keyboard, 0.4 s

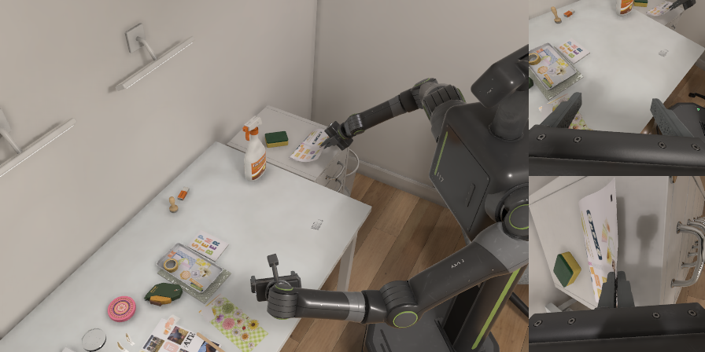R 225 1387 1609, -52 79 34, 67 62 -42, 2. L 0 1175 803, -10 64 76, 99 0 13, 100. Camera 1436, -1 70 72, 100 2 0

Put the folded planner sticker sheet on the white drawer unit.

R> z28
